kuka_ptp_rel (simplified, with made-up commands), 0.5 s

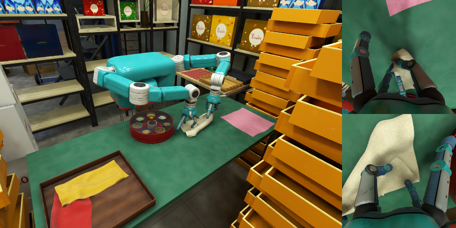R joints 97 11 -79 74 -89 84 74, 435 77 24, 1 0 -100, -99 -15 -1, 42, tips 0 -27 123, 94 0 111, 0 28 123, -93 0 111. L joints 91 67 -82 109 -82 81 85, 454 251 65, -1 0 -100, 91 42 0, 0, tips 0 0 122, 75 0 122, 0 -13 122, -75 0 122. Torso joints 316. Base. Camera 1097 -560 648, -68 52 -52, 59 81 4

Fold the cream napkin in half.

R: PTP_REL {A1 -1.07, A2 -0.40, A3 -0.85, A4 -0.28, A5 -0.84, A6 -1.00, A7 -0.08}
R: GRIP(41.8)
L: PTP_REL {A1 -0.01, A2 -0.05, A3 -0.01, A4 -0.10, A5 0.01, A6 0.01, A7 -0.05}
